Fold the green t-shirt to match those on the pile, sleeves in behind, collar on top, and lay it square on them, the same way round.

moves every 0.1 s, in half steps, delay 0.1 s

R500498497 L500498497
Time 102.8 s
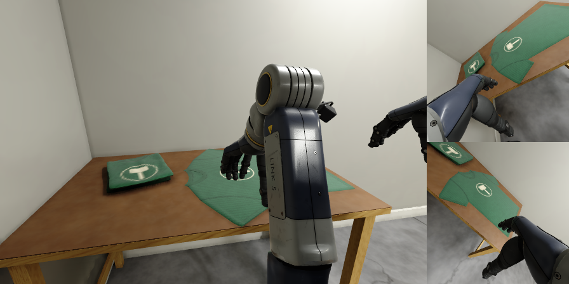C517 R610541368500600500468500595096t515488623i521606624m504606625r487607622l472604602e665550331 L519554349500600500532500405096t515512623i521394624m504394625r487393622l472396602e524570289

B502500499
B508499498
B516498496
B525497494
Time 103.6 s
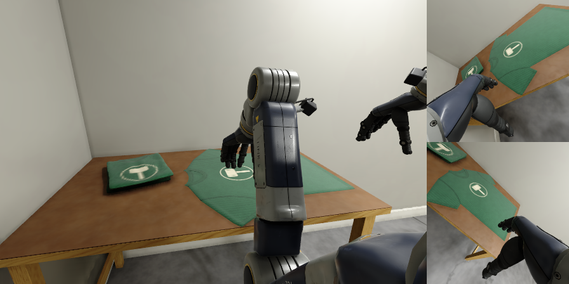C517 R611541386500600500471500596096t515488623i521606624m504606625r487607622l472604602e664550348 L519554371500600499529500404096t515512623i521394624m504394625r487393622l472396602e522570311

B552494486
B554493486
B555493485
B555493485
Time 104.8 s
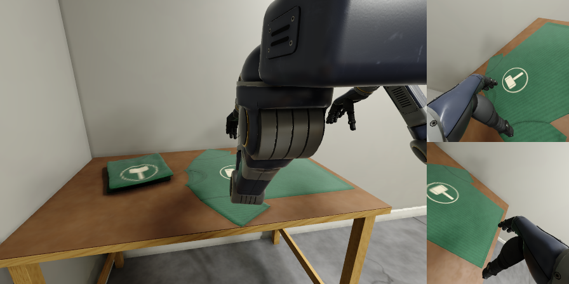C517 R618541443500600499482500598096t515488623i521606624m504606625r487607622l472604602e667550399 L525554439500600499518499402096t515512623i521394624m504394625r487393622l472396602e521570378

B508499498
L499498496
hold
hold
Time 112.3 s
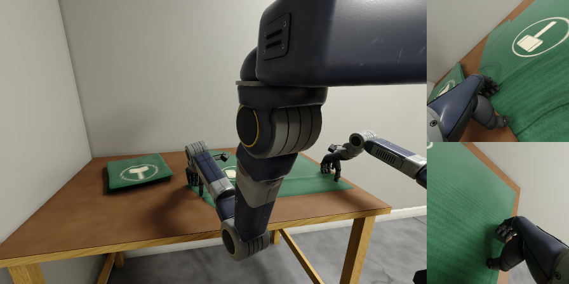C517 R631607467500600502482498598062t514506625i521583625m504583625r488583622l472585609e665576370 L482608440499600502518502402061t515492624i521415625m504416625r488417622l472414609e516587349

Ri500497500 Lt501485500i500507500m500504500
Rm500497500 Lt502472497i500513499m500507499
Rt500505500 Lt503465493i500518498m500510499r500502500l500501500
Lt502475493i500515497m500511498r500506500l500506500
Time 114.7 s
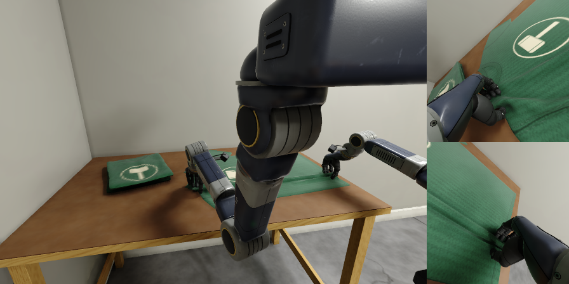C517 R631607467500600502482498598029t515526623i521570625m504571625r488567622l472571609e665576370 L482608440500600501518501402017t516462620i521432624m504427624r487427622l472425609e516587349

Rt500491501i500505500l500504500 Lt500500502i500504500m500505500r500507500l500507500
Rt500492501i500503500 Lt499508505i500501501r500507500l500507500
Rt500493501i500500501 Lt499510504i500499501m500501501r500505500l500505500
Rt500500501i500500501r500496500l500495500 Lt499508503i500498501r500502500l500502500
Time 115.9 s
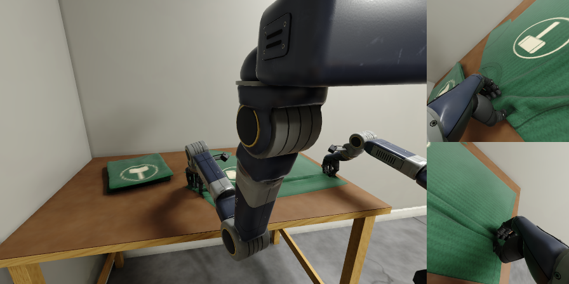C517 R631608467500600502482498598007t516542620i521563624m504566624r488565622l472567609e665576370 L482608440500600501518501402036t515479624i521428625m504428625r487428622l472426609e516587349

Rt499493503
Rt499495502i500502501 Lt500502500i500499500
Rt500495502r500498500l500499500 Lt500501500
Lt500500501m499500500
Rl500499500 Lt500501501i500501500r500501500l500501500
Rt500496501m500499501 Lt501494499i500504499m500502499r500506500l500506500
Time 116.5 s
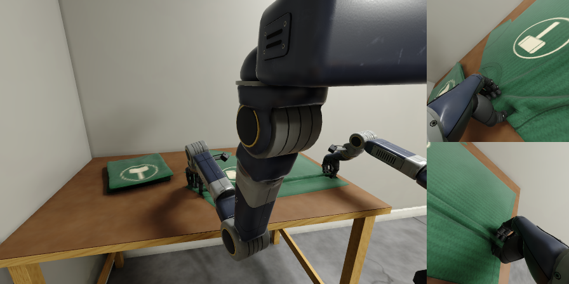C517 R631607467500600502482498598014t516536623i521565625m504566625r488561622l472564609e665576370 L482607440500600501518501402038t515480625i521427626m504428626r487428622l472426609e516587349

Lt501488498i500507499m500504499r500507500l500507500
Lt501490498
Rr500499500l500499500 Lt500496499i500502500m500502500r500503500
Lt500501500i500501500m500502500r500503500l501502500
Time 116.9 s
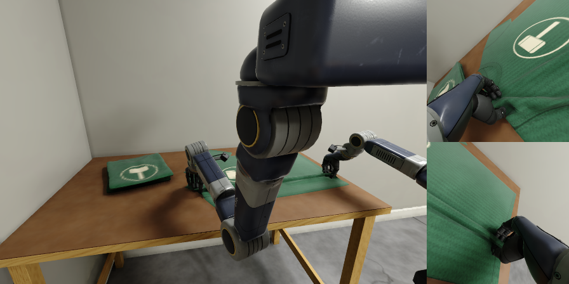C517 R631607467500600502482498598015t515535623i521565625m504565625r488561622l472563609e665576370 L482608440500600501518501402023t516471623i521433625m504431625r487435622l472433610e516587349

Rt500496501 Lt500503501
Li500500501l500502500
Lt500502501
Lr500501500l500502500
Lr500502500
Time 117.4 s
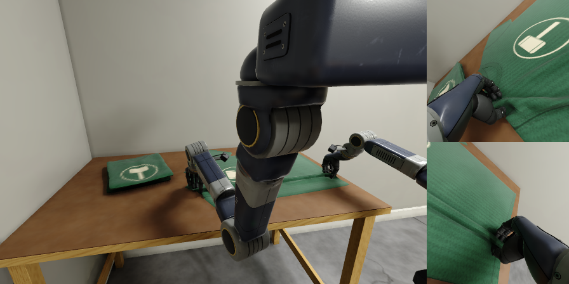C517 R631607467500600502482498598016t516535623i521565625m504565625r488560622l472562609e665576370 L482608440500600502518502402024t515473624i521434625m504433625r487438622l472436609e516587349

Lt500498499i500502499m500502500l500502500
Rt500496501r500502500l500502500 Lt500492498i500505499m500504500
Rt500494501r500504500l500505500 Lt501486496i500508498m500505499
Rt500493501m500501500r500506500l501506500 Lt501485496i500508498m500505499
Rt500500501i500497501m500495500r500499500l501498500 Lt502483494i500509497m501506498r500502500l500501500
Lt502481492i499511496m501507498l500502500
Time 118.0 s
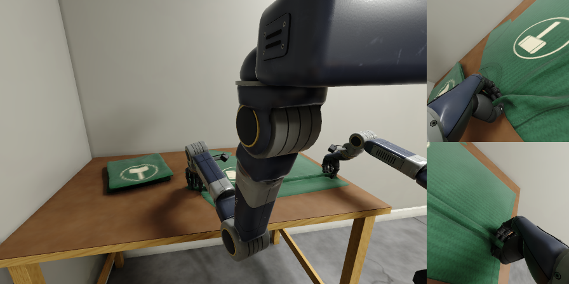C517 R631607467500600502482498598018t515532624i521565625m504565625r488565622l472567609e665576370 L482608440500600501518501402004t516459620i521442623m504438624r487439622l472437610e516587349

Ri500496500 Li499511496m500507498r500503500l500503500
Rt500507498i500495499m500497499r500494500l500495500 Lt502483492i499512496
Rt502519493i500489496m500494497r500494500l500495500 Lt502483492i500513496m500506498r500502500l501502500
Rt503528487i499485494m500492496 Lt502482492r500502500l501502500
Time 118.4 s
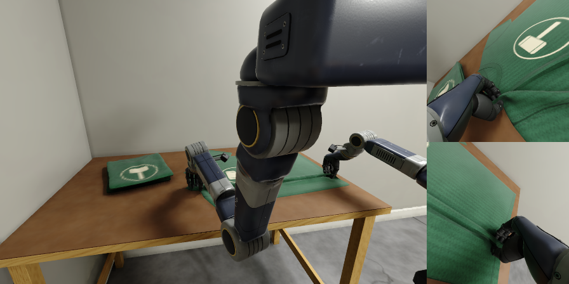C517 R631607466500600502482498598008t515537623i521560625m504560625r488559622l473560610e665576370 L482608440500600501518501402001t517457620i520442624m504441623r487442622l472440610e516587349

Rt503525488i499486494m500492497 Lt502481491i500514495m501507498r500503500l500502500
Ri499488495 Li499514495l500502500
Lt502480491i499515495m500507498l500502500
Rt503523489i499486495m500492497r500499500l500499500 Lm500507498r500502500
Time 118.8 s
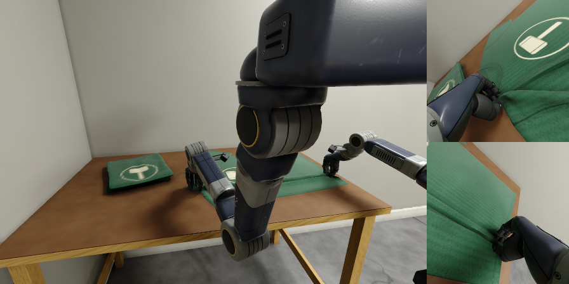C517 R631608467500600502482498598001t516543622i521558624m504558624r488556622l473558609e665576370 L482608440500600501518501402000t517458621i521443625m504442624r487444622l472443610e516587349

Rr500498500 Lt502479490i499516494m500508497l500502500
Rl500499500 Lt502478490r500503499l500502500
Rt503524488i500484494m501491497r500498499l500498500 Li499517493m501509496
Lt502477489m501508497
L500502500m500509497r501502500l500501500
R500494500t503525488r500499500 L500494500
R501484502497500500500 L498484501m500509496r500502500
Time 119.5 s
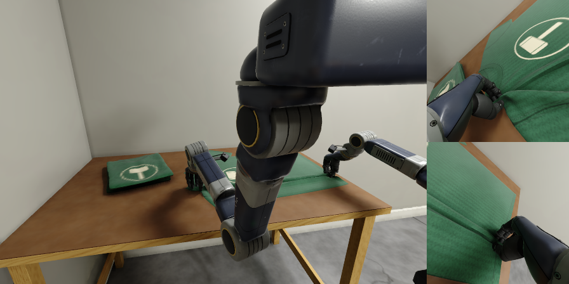C517 R631607467500600502482498598000t516542622i520558625m504557625r488554621l473555609e665576370 L482608440500600501518501402000t517458622i522443625m504443625r487447622l472446610e516587350

R501476504r500498500 L498476504t502476488i498518493l500501500
R501470504t503526487i500483493m500491496l500499500 L497470505499500498500m501509496r500502499
R501468504 L497466505
R499464506497500500500e515478526 L497464505l500501500
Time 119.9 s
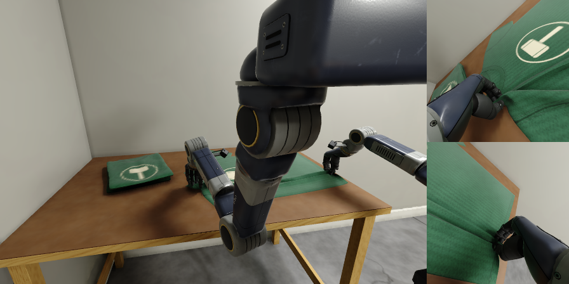C517 R631602468500600501482499598000t516543623i522558625m504557625r488553622l473554609e667573373 L482603441500600500518500402000t517458622i522443625m504444625r487448622l472447610e514585353

R497460510e516474530 L496462508i498518492m501509496r500502500
R498458514500500500500e511476530 L496458511t502475488
R497454515e509476531 L495454514
R498450517e510472535 L495450519
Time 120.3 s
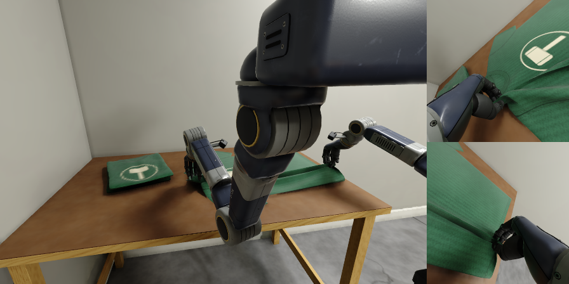C517 R631594471500600500482500598000t516543623i523558625m504557625r488552622l473554609e669568380 L481594443500600500518500402000t517458622i521443625m504444625r487449622l472448610e512583359

R497444522e506466541 L494446522
R495440526e504462545 L494442525i499519492
R494438528e503458546 L494438528
R494440525e502458544 L494438528
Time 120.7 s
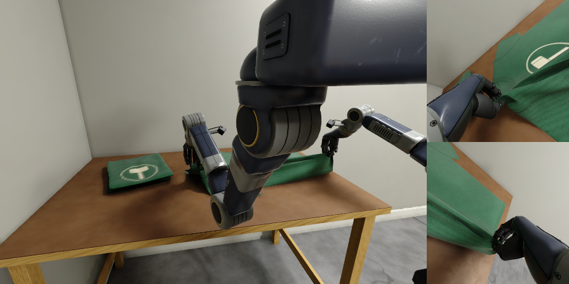C517 R630582476500600500482500598000t516543623i523558625m504557625r488552622l473554609e671560389 L480582449500600500518500402000t518458622i523443626m504444625r487449622l472448610e508576369

R497460515 L497460515t501475487m500510495l500501500
hold
R500496497
hold
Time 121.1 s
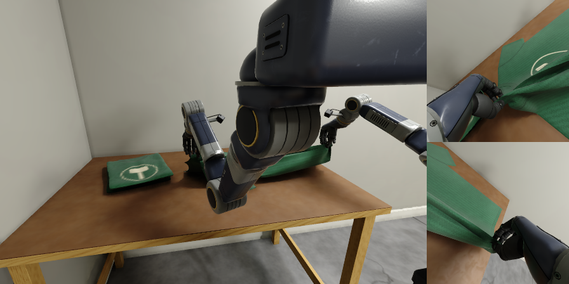C517 R629575479500600500482500598000t516543623i523558625m504557625r488552622l473554609e671557392 L479575452500600500518500402000t518458622i524443626m503444625r487449622l472449610e507574373

L499498498
R499500498
hold
R500502497
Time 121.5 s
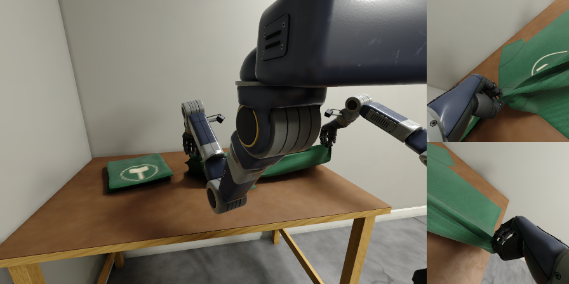C517 R629575479500600500482500598000t516543623i523558625m504557625r488552622l473554609e671557392 L479575452500600500518500402000t518458622i524443626m503444625r487449622l472449610e506573373

hold
hold
R499498498
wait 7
R497478510503500500500 L497480510501500502500
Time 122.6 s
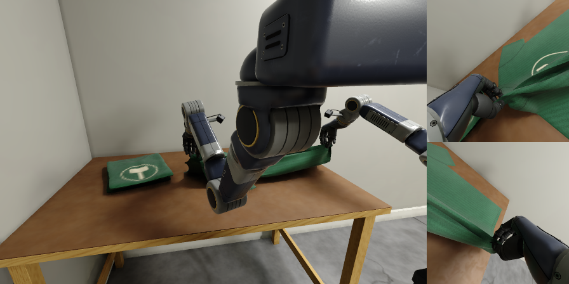C517 R629576479500600500482500598000t516543623i523558625m504557625r488552622l473554609e671557392 L479575452500600500518500402000t518458622i524443626m503444625r487449622l472449610e507573373

R496460521 L494460522
R495452526503500500500 L493452526503500500500
R495452526503500500500 L494454525503500500500
R497452525503500500500 L494454525504500502500
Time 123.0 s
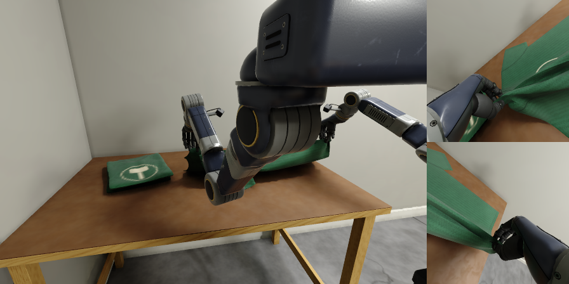C517 R628568484500600502482498598000t517543623i523558625m504557625r488552622l473554609e670551398 L478567457500600502518502402000t518458622i524443626m503444625r487449622l472449610e504567379

R496452524506500501500 L494452525506500501500
R497452525 L493452523
R495452526503500500500 L493452523503500500500
R495454526503500500500 L493454526504500502500
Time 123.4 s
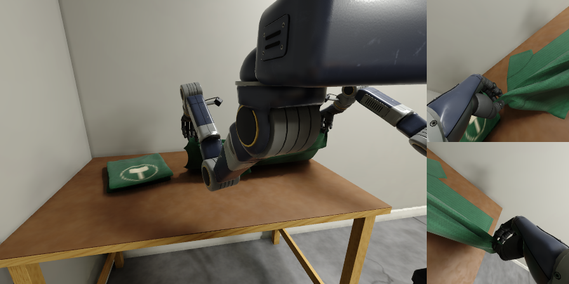C517 R628557491499600504482496598000t517543623i523558625m504557625r488552622l473554609e668544404 L477557463499600504518504402000t518458622i524443626m503444625r487449622l472449610e502559386

R494454525506500501500e494460522 L493454526506500501500
R496452524e492460522 L494452525
R498452524503500500500 L496452524503500500500
R497452525503500500500 L494454525504500502500
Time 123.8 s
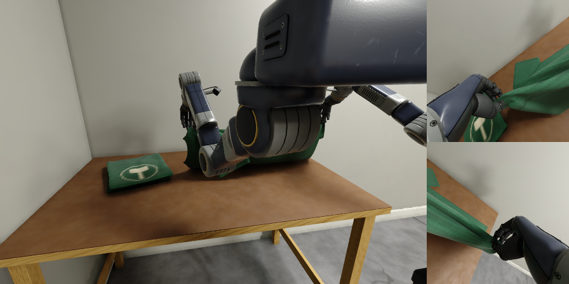C517 R627548497499600507482493598000t517543623i523558625m504557625r488552622l473554609e666535409 L476547470499600507518507402000t518458622i524443626m503444625r487449622l472449610e500551391

R496456524506500501500 L493456523
R495472514 L497472512503500500500
hold
L500498497
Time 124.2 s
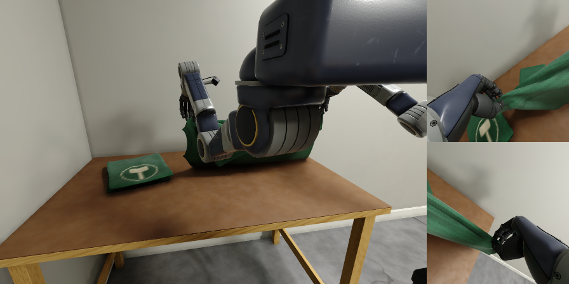C517 R626540502498600509482491598000t517543623i523558625m504557625r488552622l473554609e664531411 L475540474498600508517508402000t518458622i524443626m503444625r487449622l472449610e499545393

hold
hold
hold
R502498496
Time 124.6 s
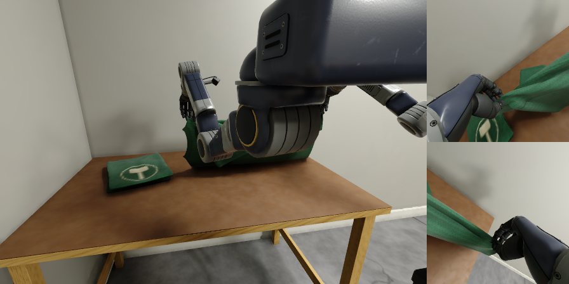C517 R626540501498600509482491598000t517543623i523558625m504557625r488552622l473554609e664531411 L475540474498600509517509402000t518458622i524443626m503444625r487449622l472449610e499545393

hold
hold
hold
hold
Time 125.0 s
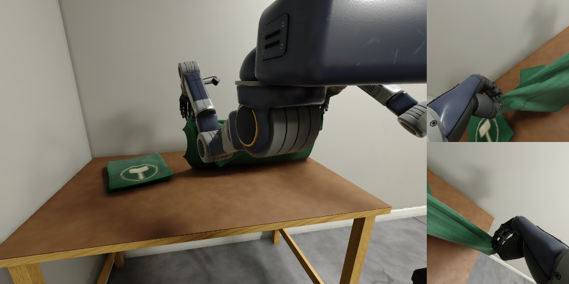C517 R626540501498600509482491598000t517543623i523558625m504557625r488552622l473554609e664531411 L475540474498600509517509402000t518458622i524443626m503444625r487449622l472449610e499545393

hold
hold
hold
hold
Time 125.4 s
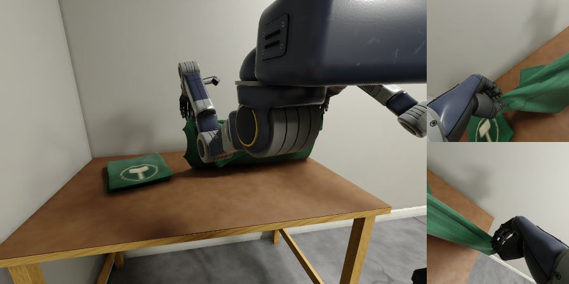C517 R626540501498600509482491598000t517543623i523558625m504557625r488552622l473554609e664531411 L475540474498600508517509402000t518458622i524443626m503444625r487449622l472449610e499545393

hold
hold
hold
R502510483 L502512483503500500500
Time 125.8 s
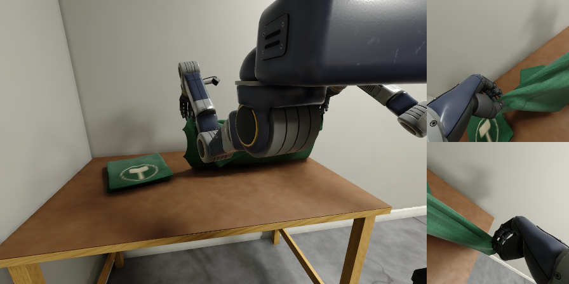C517 R626540501498600509482491598000t517543623i523558625m504557625r488552622l473554609e664531411 L475540474498600508517509402000t518458622i524443626m503444625r487449622l472449610e499545393

R505526468503500500500 L505526468
R508532461 L505532461503500500500
R508530461504500502500 L506532462504500502500
R506532462504500502500 L506534462506500501500
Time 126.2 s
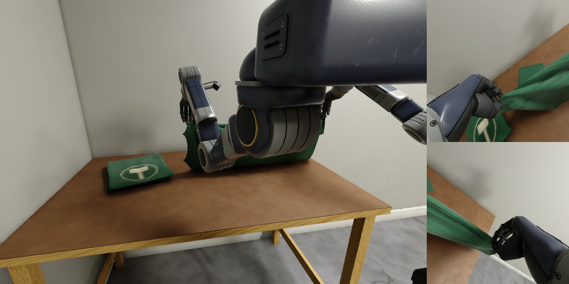C517 R627546495498599511482489598000t517543623i523558625m504557625r488552622l473554609e668540406 L476546468498599511517511402000t518458622i524443626m503444625r487449622l472449610e501555388

R504534464504500499500 L506534462
R506534462504500499500e517536466 L506532462503500500500
R506532462504500502500e517536464 L506532462503500500500
R508532461504500502500i497483493 L505532461506500501500
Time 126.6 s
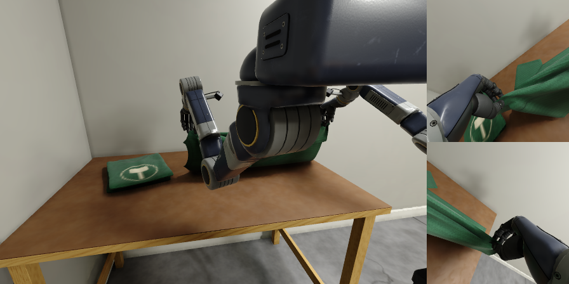C517 R629554488498599515482485597000t517543622i523558625m504557625r488552622l473554609e672549398 L477554461497599514517515403000t518458622i524443626m503444625r487449622l472449610e503565381

R508532461504500502500 L505532461
R506532462504500499500 L505534461503500500500
R506534462504500499500 L506534462506500501500
R506534462504500502500r500499500 L506534462506500501500
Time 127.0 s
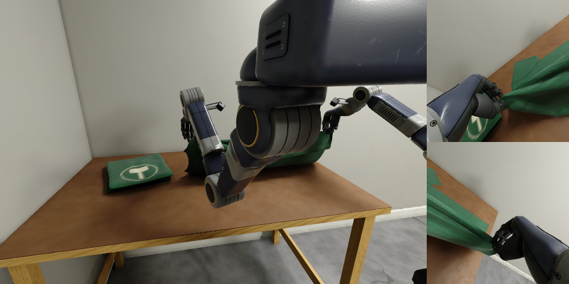C517 R630561480497598518483482597000t516543622i521558625m504557625r488552622l473554609e673558388 L479561453497598518517518403000t518458622i524443626m503444625r487449622l472449610e507574372

R506534459504500502500 L508534461506500501500
R506534459506500501500 L506534459
R506534459506500501500e495538448 L506534459506500501500
R506536459506500501500 L506536459506500501500
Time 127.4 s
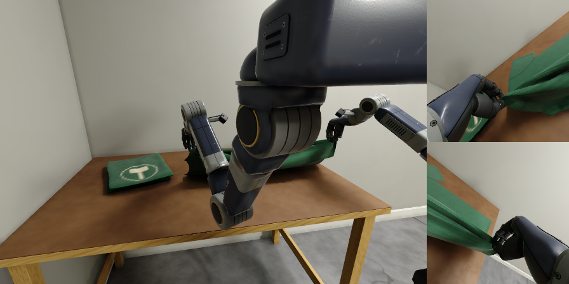C517 R631569472496597522483478596000t516543622i521558625m504557625r488552622l473554609e672568377 L480569445496598522517522404000t518458622i524443626m503444625r487449622l472449610e511582361

R508538458506500501500 L506538459506500501500
R508538458506500501500 L506538459506500501500
R506538459506500501500 L505538458506500501500
R508538458506500501500 L507538457507500502500
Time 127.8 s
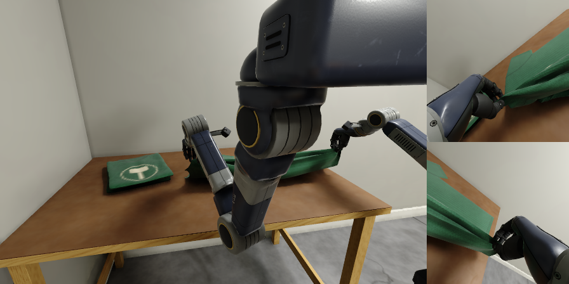C517 R633578463496596527483473595000t516543622i521558625m504557625r488552622l473554609e666578362 L482577436495596526517527405000t518458622i524443626m503444625r487449622l472449610e517587348

R507538457506498501500i499482493 L507538457507500502500
R507536457506498501500 L506536459506500501500
R508536458506500501500 L506536459506500501500
R508534461506500501500l500499500e373534447 L506534459506500501500
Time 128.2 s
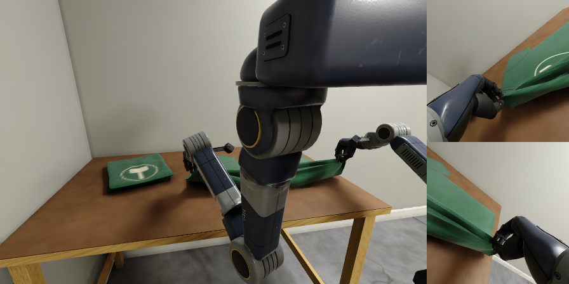C517 R635586454494595531483468593000t516543622i521558625m504557625r488552622l473554609e651586347 L483585427494595531517531407000t518458622i524443626m503444625r487449622l472449610e523590333

R506528462506500501500m501490496e331526469 L505532461507500499500
R504526464506500501500e313508494 L504530464508500501500
R504526464506500501500e332488507 L506528462507500502500
R505526461506500501500t503526487e378478499 L508526461506500501500
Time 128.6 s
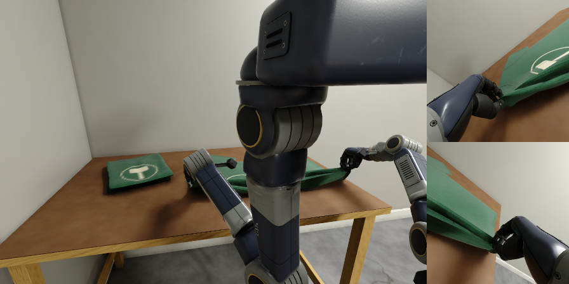C517 R636592447493593536484463592000t516543622i521558625m504557625r488552622l472553609e612588344 L484593419494593536516537408000t518458622i524443626m503444625r487449622l472449610e530589319

R506528459506500501500e419476487 L508524461506500501500
R508524458506500501500e445480482 L506522459507500502500
R508522458507500499500i499481492r500499500e458482479 L509522460508500501500
R508522461508500501500e468484479 L508522461508500501500
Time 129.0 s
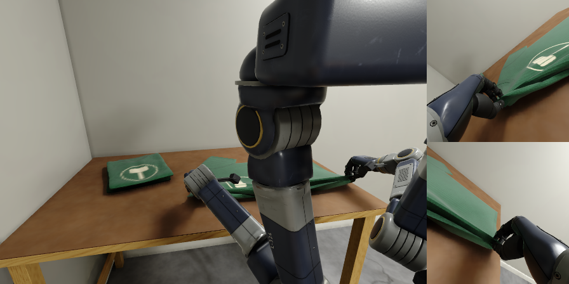C517 R637598438493591541484459590000t516543623i520558626m504557626r488552622l472553609e597583340 L486598411493591541516541410000t518458622i524443626m503444625r487449622l472449610e537585307

R507520464507500502500 L506518462507500502500
R507518467504500502500 L505516468506500501500
R507516469503498500500 L505516471506500501500
R506512475506500501500 L506514475506500501500
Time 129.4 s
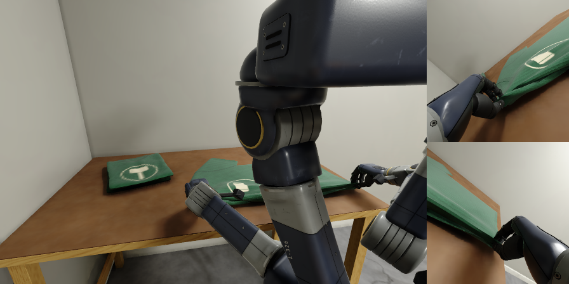C517 R639602431492589545484454587000t515543623i519558625m504557626r488551622l472553609e591580338 L487602404492589545516546413000t518458622i524443626m503444625r487449622l472449610e542581299

R506510478 L506512478
R504510479503500500500 L504510479503500500500
R504510482 L504510482503500500500
R503508485503500500500 L503508485503500500500
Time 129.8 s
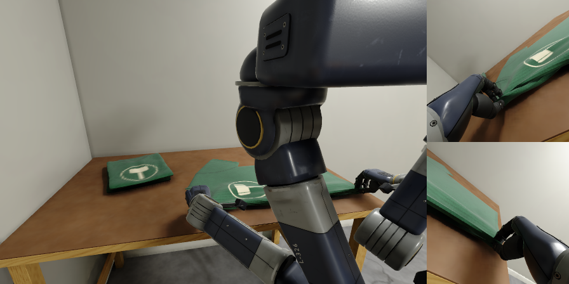C517 R640605427492587548484451586000t515543623i519558625m504557626r488551622l472553609e588578338 L488605399491587548515549414000t518458622i524443626m503444625r487449622l472449610e544578294

R503508488 L500506487503500500500
R502504493501500502500 L501504492
hold
R502500499
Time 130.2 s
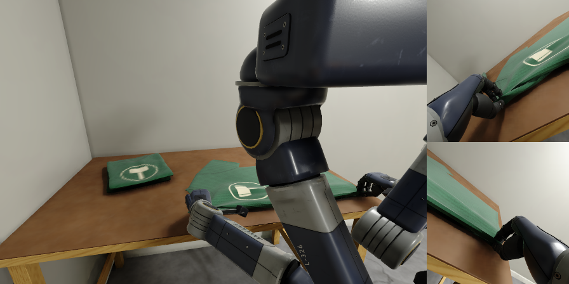C517 R640606425491587549485450585000t515543623i519558625m504557626r488551622l472553609e587578338 L488606397491587549515550415000t518458622i524443626m503444625r487449622l472449610e545577292

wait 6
Rt504525488i501482493 Lt501476489i496518493m501510496l500499500
Rt502515494i501488496m500494497r500502500l500502500 Lt499485494i496512495m501506497r500498500l500497500
Rt501498500i502498499m500501499r500507500l500506500 L500498497t497502500i497501498m501498499r500493500l500491500
R499498496t500490502i501502500m500504500r500510500l500507500 L502498496t497509502i498497500m501495500r501493500
R501498494t500488502i501504500m501506500r500507499l499509500 L502498493t498512502i499495500m500494500r500490500l500491500
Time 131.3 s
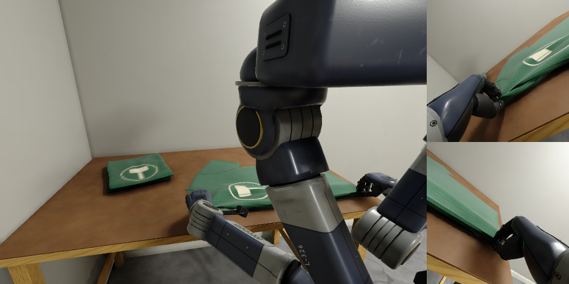C517 R640606425491587549485450585002t516541623i521558625m504558625r488556622l472557609e587578338 L488606397491587549515550415002t517459623i521442625m504442625r487445622l472443610e545577292

R501498494t499487501i500507500m500506500r500507500l500507500 L502498493t498513502i500493500m500494500r500492500l500493500
R499498493t500493500m500505500r500505500l500507500 L502496493t499508501i500494500m500495500r500493500l501493500
R501498492t500495500i500504500m500504500r500506500l501506500 L502496493t500504500i500496500m500496500r500495500l500494500
R501498492t500494500i500505500m500505500r500505500l500506500 L504498492t500504500i500495500m500496500r500495500l500494500
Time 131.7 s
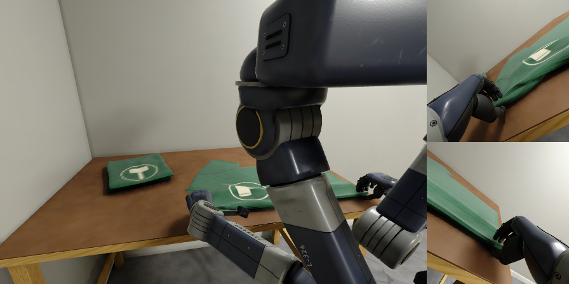C517 R640605423491587549485450585020t515529624i521564625m504564625r488564622l472566609e587577338 L489605396491587549515550415022t515472625i521435625m504435625r487435622l472434610e546576291

R500496490t500493500r500504500 L505498491m500496500r500496500
R501496489t500492500i500505500m500505500r500505500l500505500 L504496489t500504500i500495500m500495500r500495500l500495500
R502494486t500493500 L503492488
R504492482497500500500t500492500i500504500m500504500r500504500l500504500 L504490482497500500500t500504500i500496500m500496500r500496500l500496500
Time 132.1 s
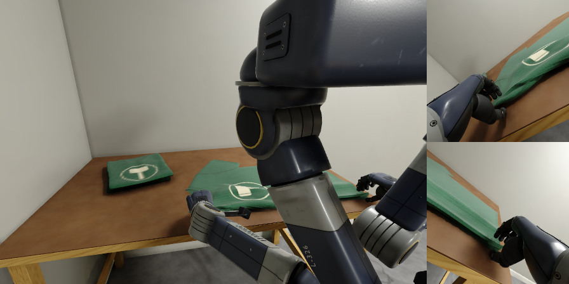C517 R640605421491587549485450585032t515523624i521570625m504570625r487570622l472572609e586576338 L489605394491587549515550415031t515476625i521430625m504430625r487430622l472428610e547574289

R504488479494500499500t500497500l500503500e495496507 L506488478494500499500e502486483
R504484479492500499500t500499500i500504500m500504500r500504500l500504500 L504484479494500499500t500504500i500496500m500496500r500496500l500496500e498488484
R503482485492500499500 L503482485493500498500e499494493
R503480490492500499500t500499500i500504500m500504500r500504500l500504500 L503480490492500499500t501504500i500496500m500496500r500496500l500496500
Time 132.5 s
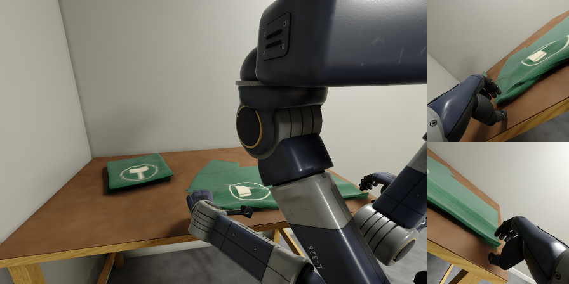C517 R641602417492589545485454588041t515518624i521574625m504574625r487575622l472577609e585576338 L490602390492589546516546413039t514480625i521426625m504426625r487425622l472423610e547572286

R502478496492500499500 L500478497492500499500m500498500
R502476499492500499500t500497500i500503500m500503500r500504500l500504500 L500476500490500497500t500504500i500497500m500497500r500496500l500496500
R498474501490500497500i500502500 L501474502489500499500i500498500
R500470503488500497500t500496500i500504500m500504500r500504500l500503500 L500470503489500499500t500504500i500496500m500496500r500496500l501496500
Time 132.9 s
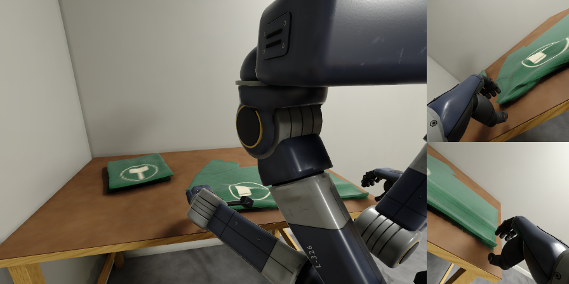C517 R641597416493592539484460590047t515516624i521578625m504578625r487579622l472581610e588578337 L490597389493592539516540410046t515484625i521422625m504422626r487421622l472419610e546574290

R501466504488500497500i500503500m500503500 L500466503488500497500i500497500
R501464504488500497500t500496500i500504500m500504500r500503500l500503500 L501464504488500497500t500504500i500496500m500496500r500497500l500497500
R498462507486498498500 L499462506486500498500
R498466507487498500500 L499466506486500498500
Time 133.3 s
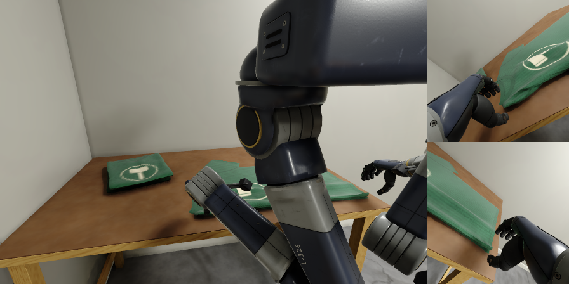C517 R641590417495595530483470594055t515512624i521582625m504582625r487582622l472584610e598583338 L490590390495595530517531406054t515488625i521418625m504418625r487418622l472415610e541581299

R500482503 L500482503
L500494500
hold
hold
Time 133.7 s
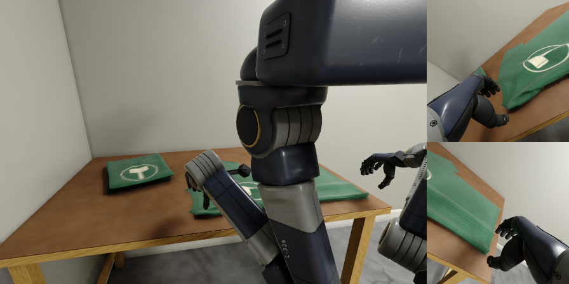C517 R641587418495597526483474595057t515511624i521583625m504583625r487583622l472585610e603585338 L490587390495597526517526405056t515489625i521417625m504417625r487417622l472414610e538584303

R494500525497500500500t500498500i500502500m500502500r500502500l500502500 L500500526497500500500t500502500i500498500m500498500r500498500l500498500
R488500553494500499500t500496500i500503500m500503500r500504500l500504500 L496500554494500499500t500504500i500497500m500497500r500496500l500497500
R486498564493500498500l501502500 L495498565493500498500
R488498563493500498500t500497500i500503500m500503500r500503500l501502500 L496498564493500498500t500503500i500497500m500497500r500497500l501498499
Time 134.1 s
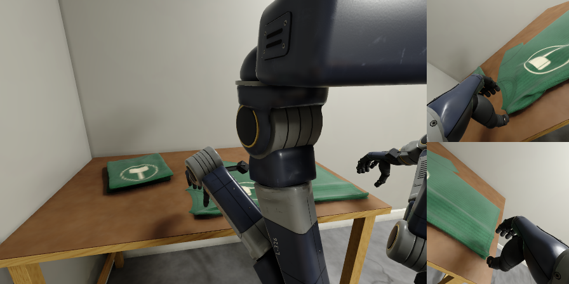C517 R639587425496597523482477596061t515509624i521585625m504585625r487586622l472589609e615588340 L490587398496597523517523404061t515491625i521415625m504415625r487414622l472412609e532588314

R487498561496500498500t500498500 L495498562494500499500
R487498558496500498500t500498500i500502500m500502500r500502500l500502499 L496498559494500499500t500502500i500498500m500498500r500498500l500498499
R487498558494502499500e595496540 L494498558494500499500
R486498560496500501500t500498500i500501500m500501500e593490547 L493498559494500499500t500502500i500499500m500499500
